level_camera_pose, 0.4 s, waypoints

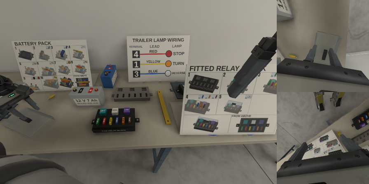R 231 122 117, 0 100 0, -94 0 35, 110. L -456 353 258, 1 100 0, -33 0 -94, 40. Base. Camera 449, 0 68 73, 100 0 0
R558531279500600500406500535110 L386588314501600500467500406040 B500500500

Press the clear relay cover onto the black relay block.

L372591315500600500468500405040
